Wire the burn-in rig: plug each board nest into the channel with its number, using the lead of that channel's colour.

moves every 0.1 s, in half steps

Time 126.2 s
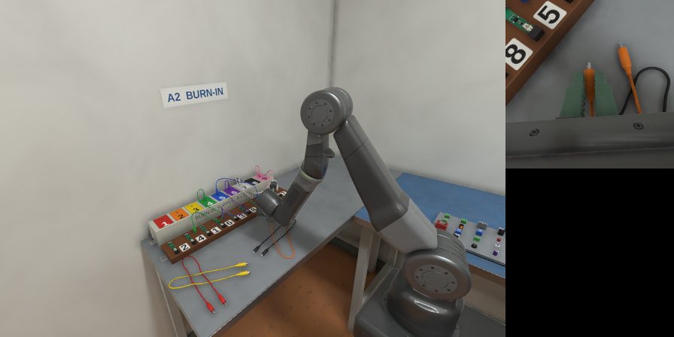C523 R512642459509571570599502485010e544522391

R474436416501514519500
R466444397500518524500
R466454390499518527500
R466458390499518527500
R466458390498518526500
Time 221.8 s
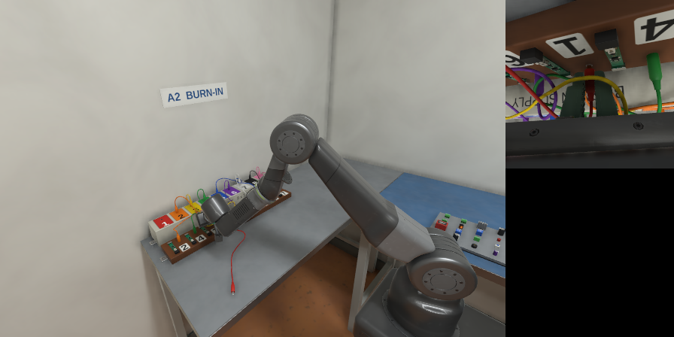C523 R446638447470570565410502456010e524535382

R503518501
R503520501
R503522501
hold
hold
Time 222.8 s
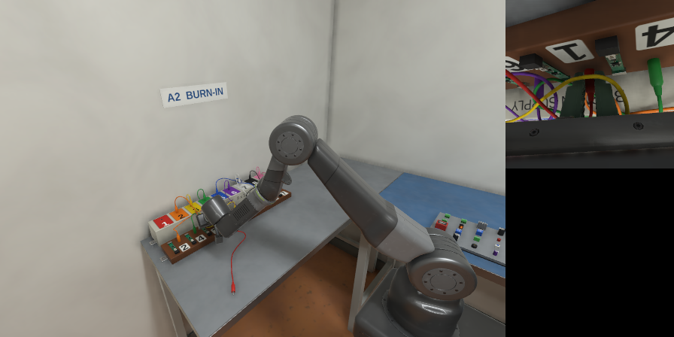C523 R445640448470570565410502456010e523536382

hold
R503498501500500500510
hold
hold
hold
R502498499500500500508
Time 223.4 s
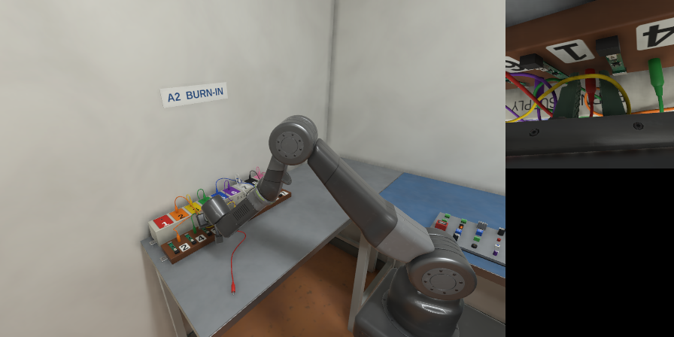C523 R446640448470570565410502456020e523536382

hold
hold
hold
R506488491
R513468477
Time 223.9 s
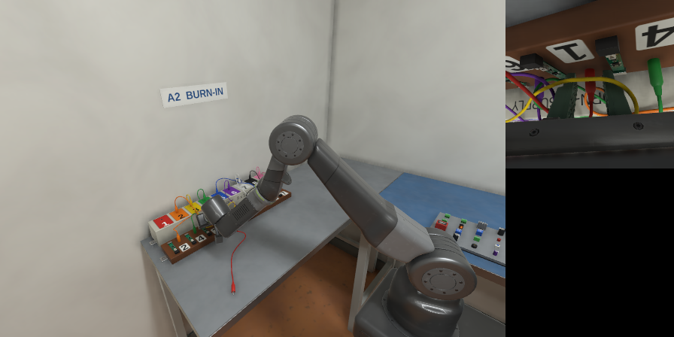C523 R446639447470570565410502456028e523535382

R523452455494500499509
R535448435483502497500
R539460425472506490500
R537484424461510485500
R532502420452510482500
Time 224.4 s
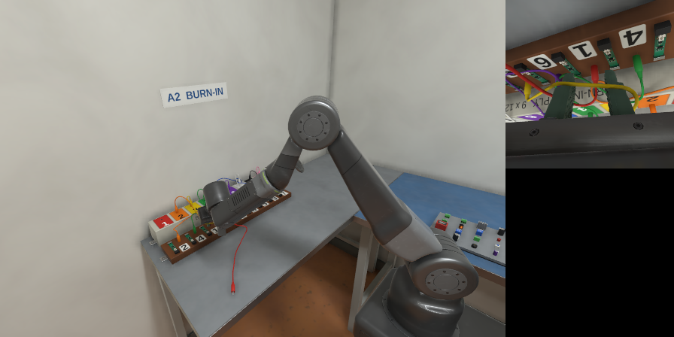C523 R453629434475580554409500458032e532524372

R530504409447510483500
R528500396444512482500
R528496384443516481500
R503498486500502500500 B500500500
hold
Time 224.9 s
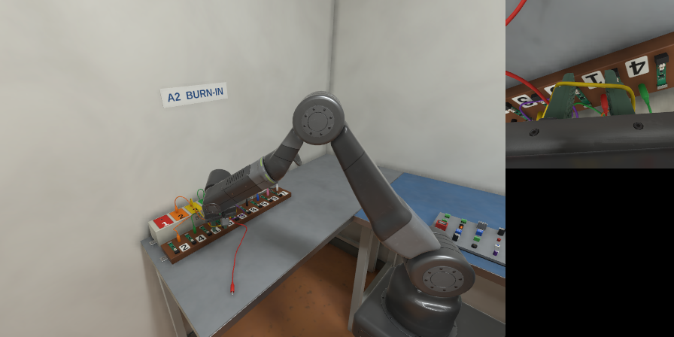C523 R460631428484594531409498459032e535522373

hold
hold
hold
hold
R499494477
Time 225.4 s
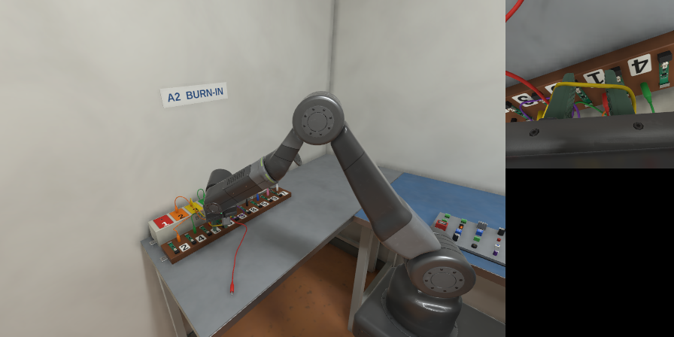C523 R460632429484594531409498459032e535522373

R498494479
R499496481
R499496481
R499496481
R498496482
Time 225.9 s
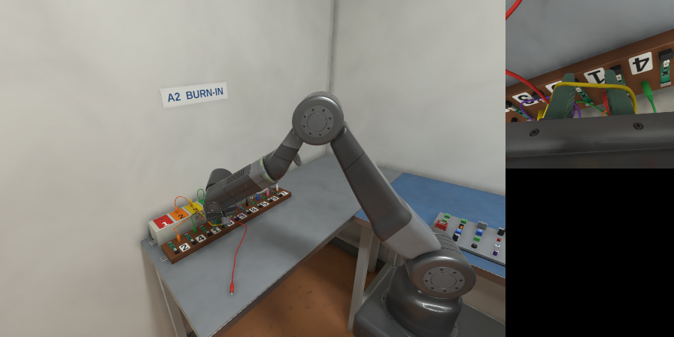C523 R460631429484594531409497459032e535522374

R499498484
R499498484
R500496486
R499496484499506498495
R495492493503504501500
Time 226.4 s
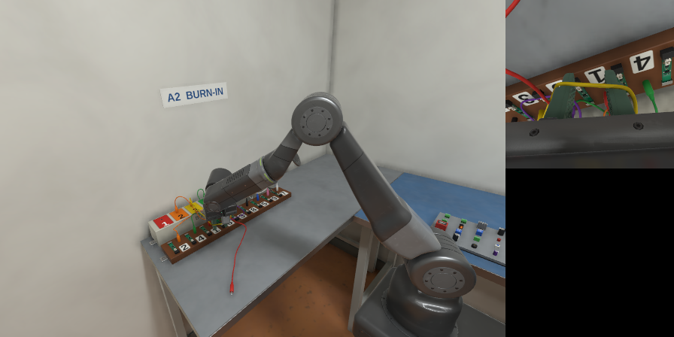C523 R460631430484594531409498460032e534523374

R489488512512502504490
R486476526521502505490
R484464533527500508495
R487450531526500509500
R494440519524500510500
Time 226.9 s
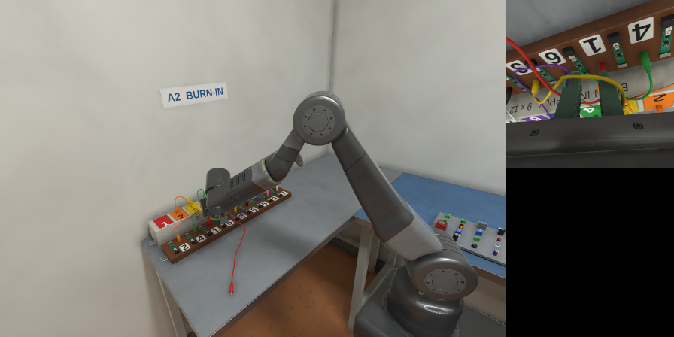C523 R456625436479587546409500458018e536522373

R498432508522500511500
R499430503521500510500
R501436502518502509500
R501446502516500509500
R503462501511500505500
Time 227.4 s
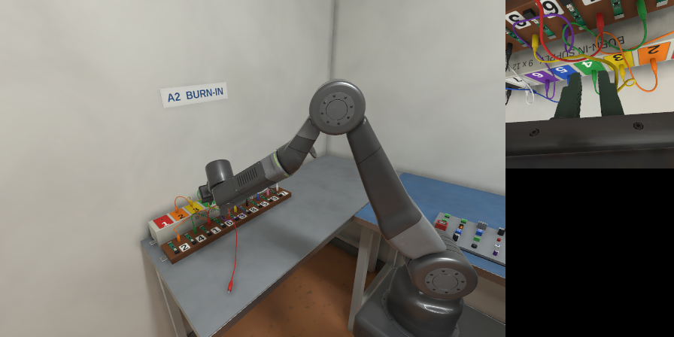C523 R456607438471573562409500458018e543516370

R503484501
hold
hold
hold
hold
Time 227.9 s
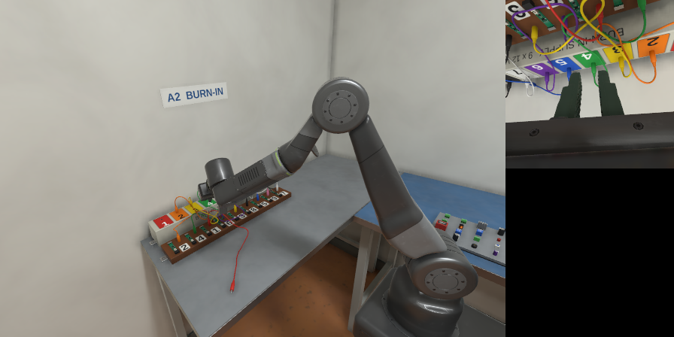C523 R456605438471572563409500459018e543515370

hold
hold
hold
hold
hold
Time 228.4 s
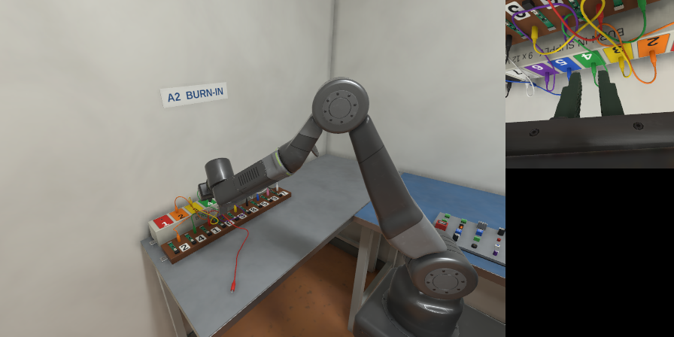C523 R456605438471572563409500459018e543515370

hold
hold
R511494505493496493512
R519494514482492484500
R528506520470486474500
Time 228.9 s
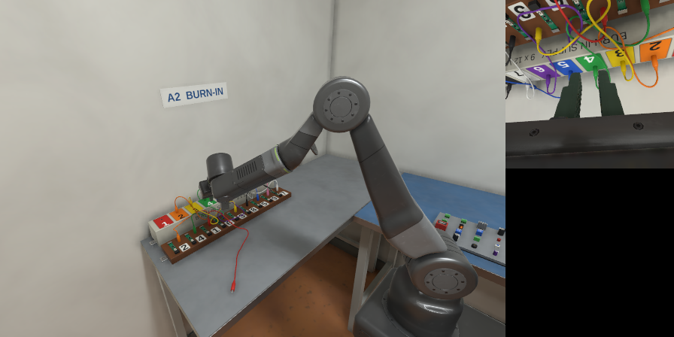C523 R457605439473575560410502457018e544515371

R535522522461480468500
R537530523459476468500
R537532523455472470500
R542536529458466478500
R546538539466460492500
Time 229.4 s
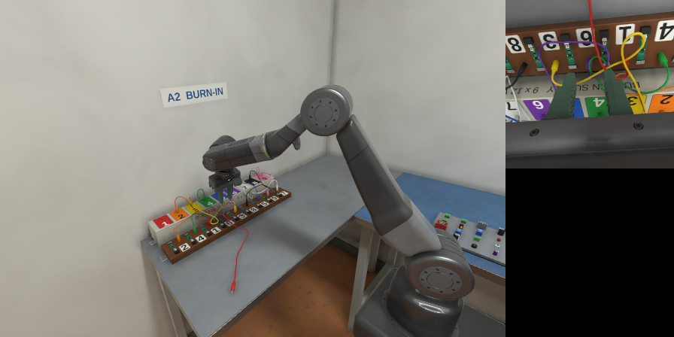C523 R467613447489597519425505434030e541520383

R545536544485460513500
R536532546503462532500
R529526543517466542500
R523524540526472545500
R520520537529478543500
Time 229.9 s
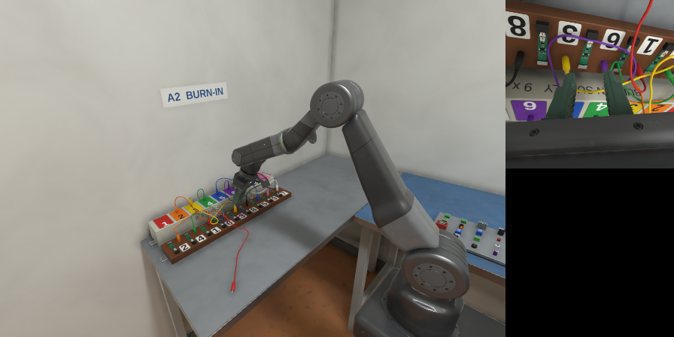C523 R476622459457589514453492412030e551518391

R520520533530480540500
R516526528524486532500
R512534518516490520500
R506528508510494510500
hold
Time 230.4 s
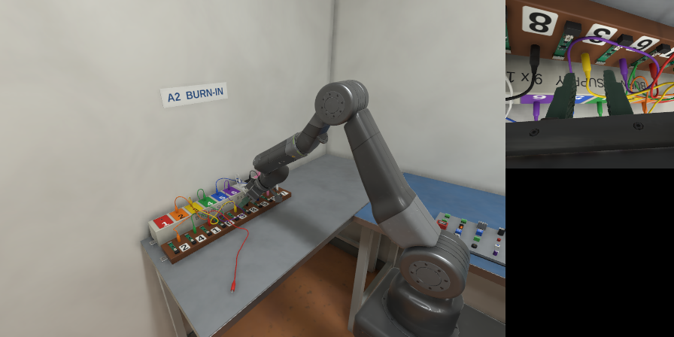C523 R479630466435572524465499406030e555519398

hold
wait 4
R501498497
hold
hold
R491512501
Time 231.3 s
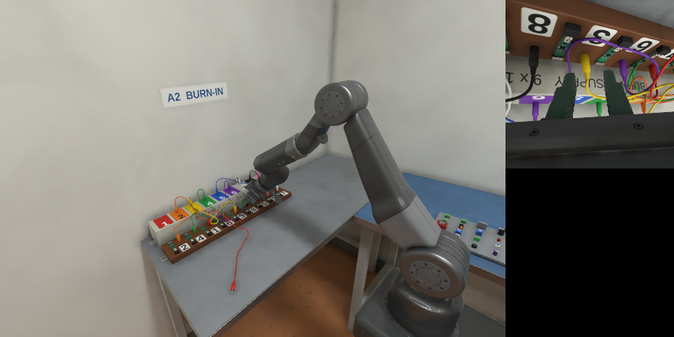C523 R479630465435572524465499406030e555519398

R483524504
R478530507
R480528506501500502500
R480526506
R483522507
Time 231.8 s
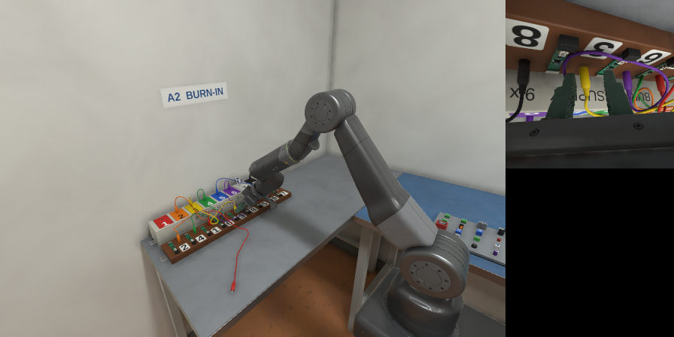C523 R473638467434571524465499406030e549525403

R492514503
R499504498
hold
R502498499500500500470
hold
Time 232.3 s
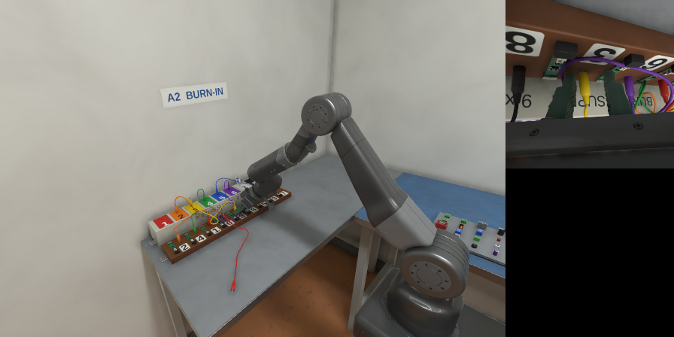C523 R472640467434571524465499406030e547526404

hold
R499498496
hold
hold
hold
hold
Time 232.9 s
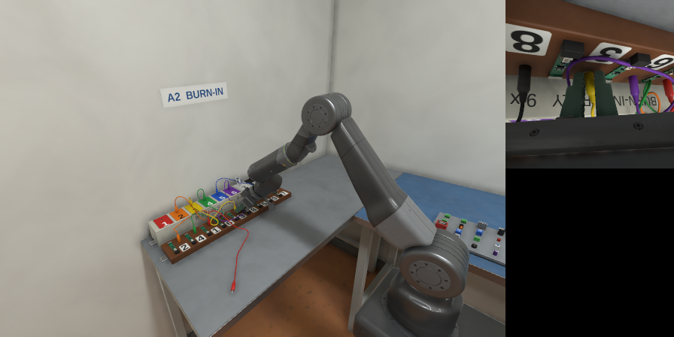C523 R473640469435571525464500407010e548526404

R498506489
R498512489
R498520489
R498526489
R498528489
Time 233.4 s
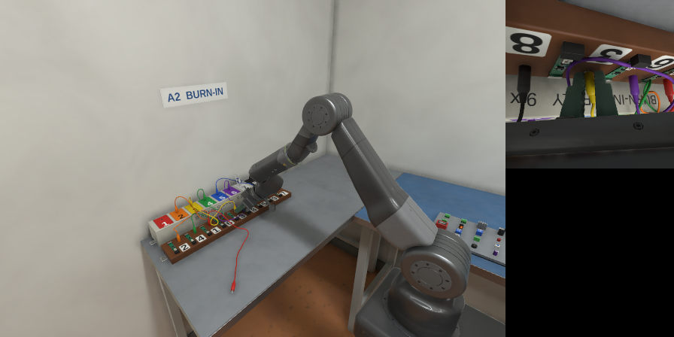C523 R473640469433569526464500407010e548527405

hold
R498520489
R499512488
R498508489
R497506488
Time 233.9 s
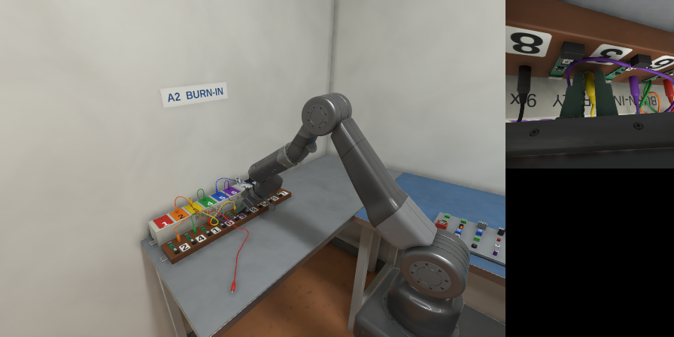C523 R473640469434570526464500407010e548527404

R498504489
hold
hold
R503500483499498498516
R507498478
R505496479497496499500
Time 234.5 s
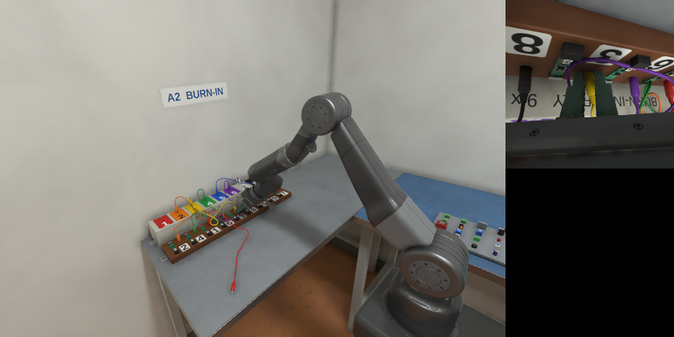C523 R473640469435571527463501407010e548526403

hold
R504496481
hold
hold
hold
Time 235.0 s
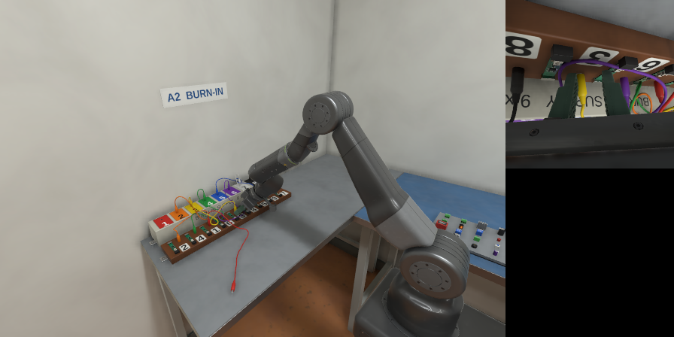C523 R473639466434571524465500406026e548525403

hold
hold
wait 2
R504494509501498502497
R506492520501494502500
R500496517
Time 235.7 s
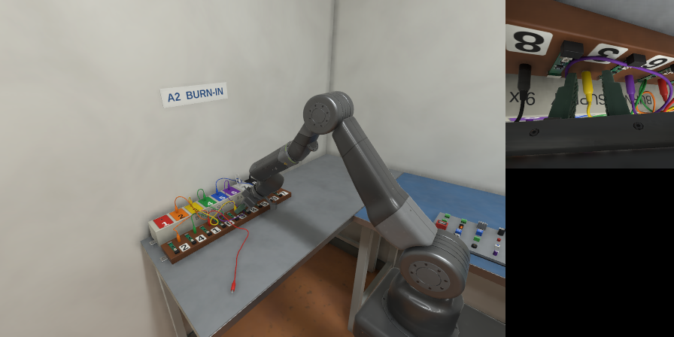C523 R474639468433571523467499406026e549526405

R491500508
R488502503
R489502502
hold
hold
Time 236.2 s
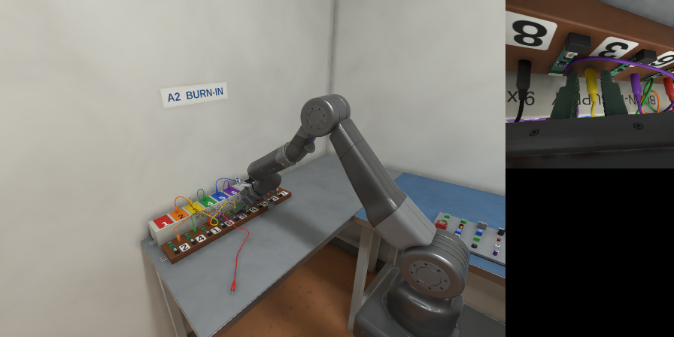C523 R471639470433571522468499405023e547527406

hold
R502498499503500501477
hold
hold
hold
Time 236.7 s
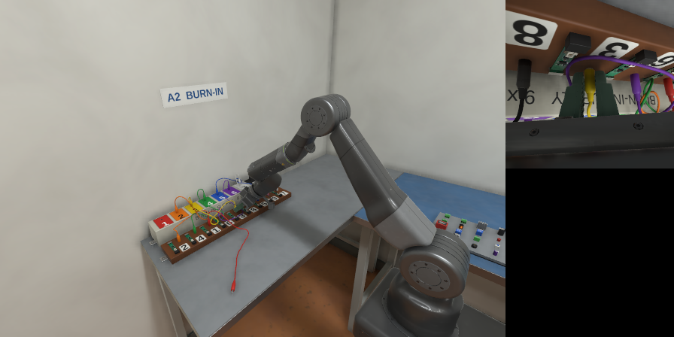C523 R471639470433571523468501405011e547527405

hold
hold
hold
R501504497
R501510497
R500516500
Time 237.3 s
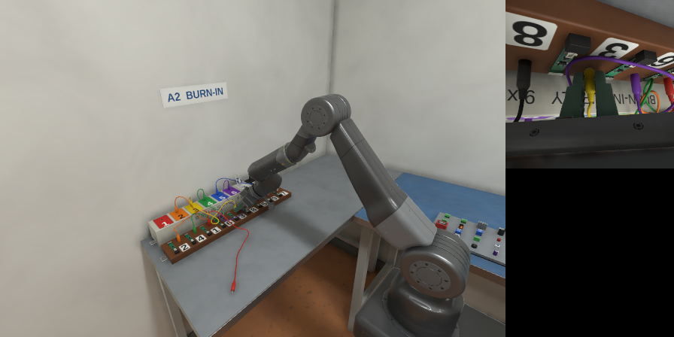C523 R471639470432570524468501405011e547527406

R500522500
hold
R502518499498500497500
R502512499
R502506499
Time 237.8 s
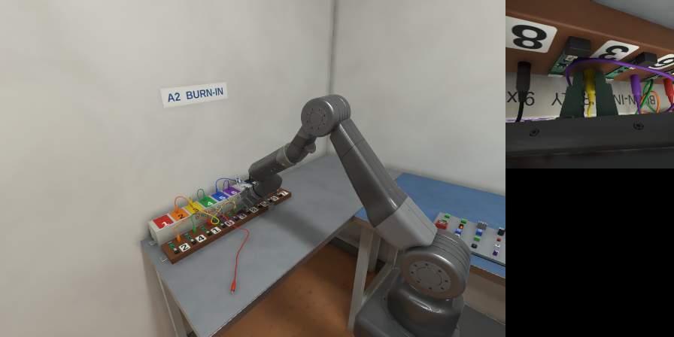C523 R471640470432569523468500405011e547528406

R502500499
R502498499
hold
hold
R502498499500500500510
hold
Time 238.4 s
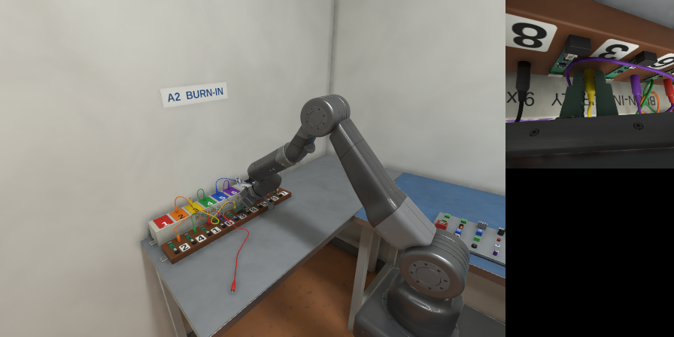C523 R471640470433571523468500405011e547528406

hold
hold
R502500499500500500507
hold
hold
hold
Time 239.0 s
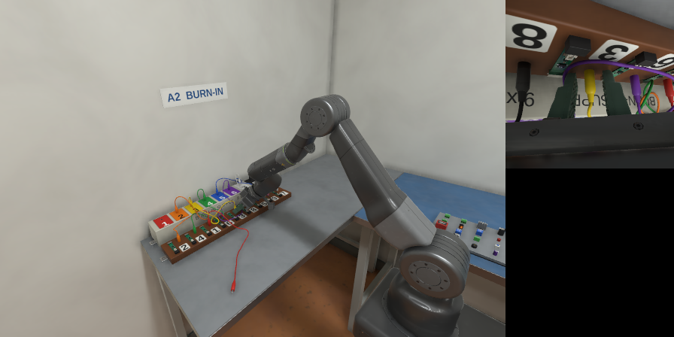C523 R471640470433571523468500405027e547528406

R508486497
R517462493
R529436482497502499500
R540420466491504497500
R537426444476508493509
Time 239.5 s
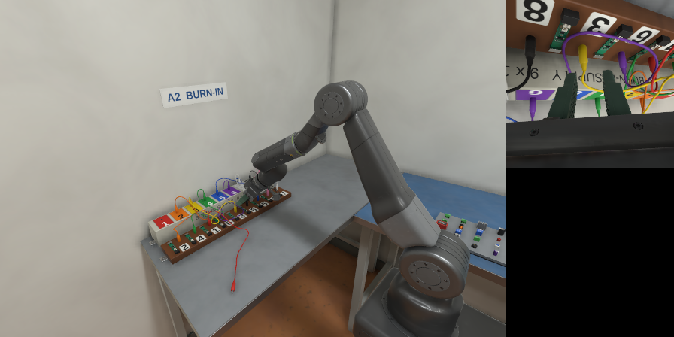C523 R478625465434573520466495406028e554519399

R527450419459516489500
R511478403448522484500
R502500400446524481500
R496512399447524478500
R494514400448526477500
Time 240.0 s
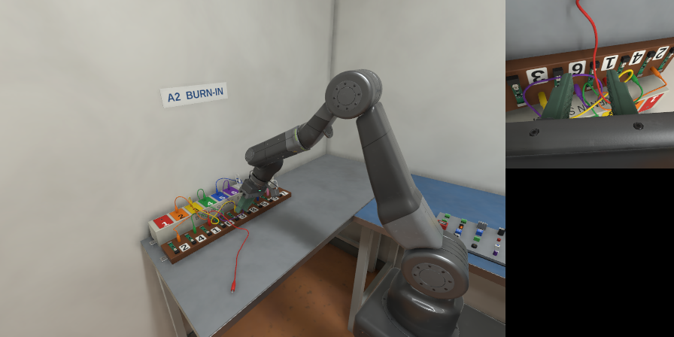C523 R480623439449586494444462427037e557513387

R493512401449526474500
R494514400449526472500
R496514401451526471500
R496510401453528469500
R496510401456528467500
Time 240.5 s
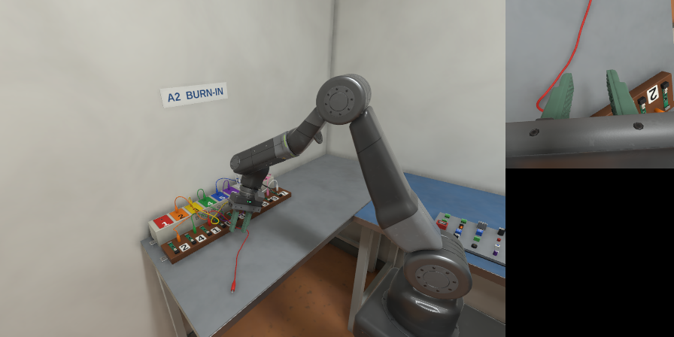C523 R478626412468588465417456465037e551515384

R496510401456526464500
R496508401457526462500
R495508404459526461500
R495512404461524461500
R496518406465522459500
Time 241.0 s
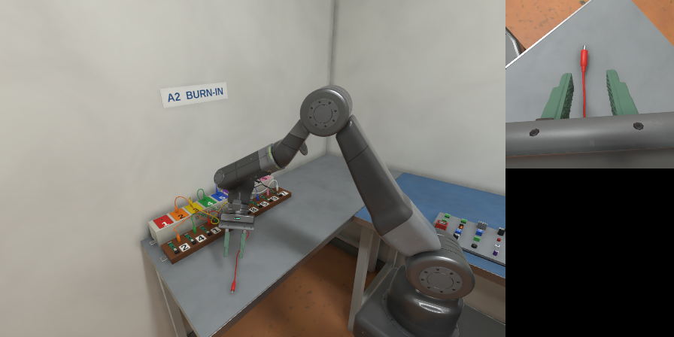C523 R476630385488578438401484500037e541520381

R497526425471518464500
R499534452481510479500
R501530477490504490500
hold
hold
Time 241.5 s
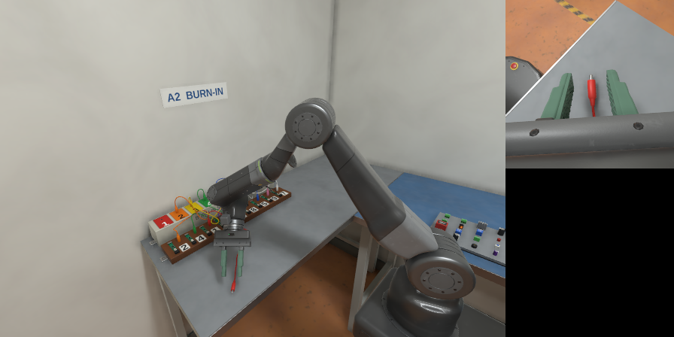C523 R476636376495571430400501507037e533526381

R501498502
hold
R503508501500500500485
R503522501500502500500
R502534499
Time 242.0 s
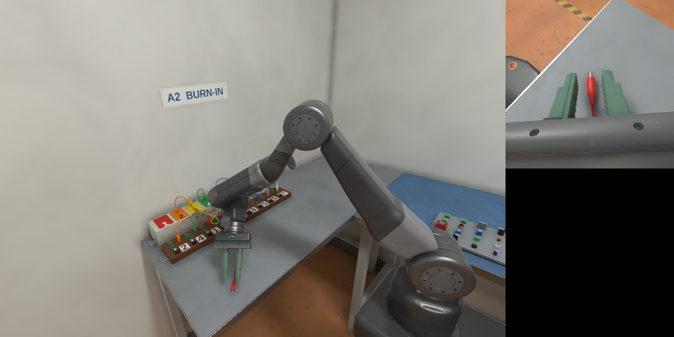C523 R475640376495571430400501508021e531528382

R502538499
R502534499
R504528499
R503518501
R503508501
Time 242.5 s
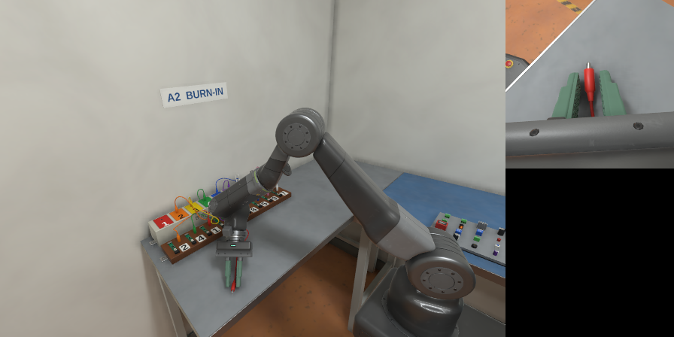C523 R475647376494571429400500508021e527532384

hold
hold
R502502499501500502478
hold
hold
hold
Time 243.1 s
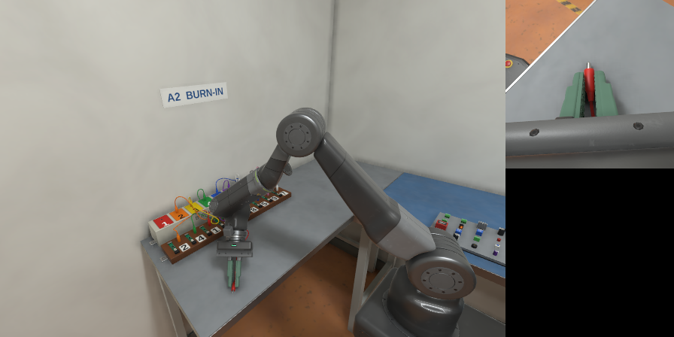C523 R476647376494571429400500508010e527532384

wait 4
R498476501
R492448506505500504500
R474426522513494513500
R452424543523490523500
R432444563536486531500
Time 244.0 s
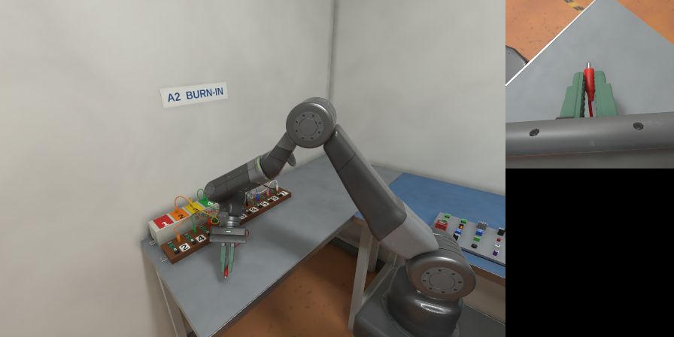C523 R469634381490577436401490504010e534525381

R418466575544482536500
R410476578546478536500
R410478581548478535500
R410480581550478534500
R410478581552476530500
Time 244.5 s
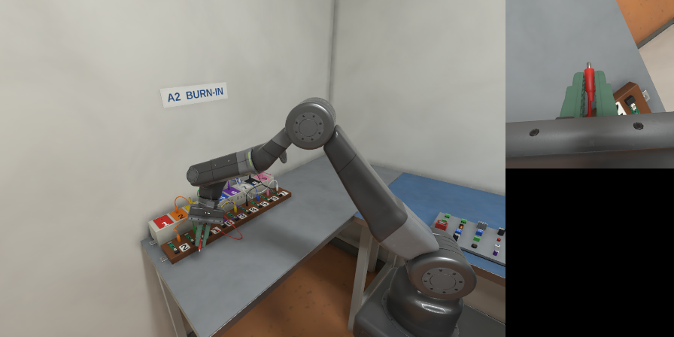C523 R445626402472591469411464474010e532526379

R410476581552476527500
R413476581554476526500
R413476581556476525500
R411476583556478522500
R411474583558478518500
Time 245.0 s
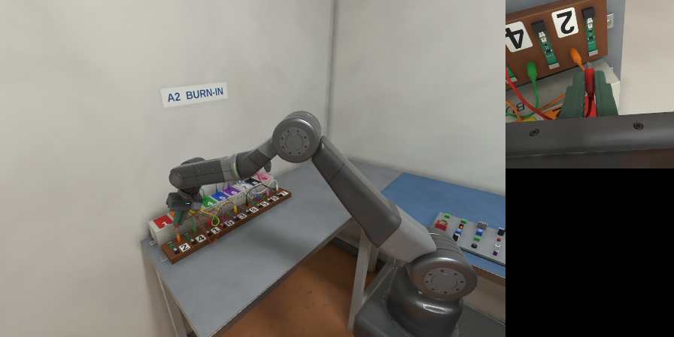C523 R421620425454589507429468437010e523534378

R413474581559478515500
R415482577558480514500
R420494571554482512500
R446516549539488507500
R472532526522494504500
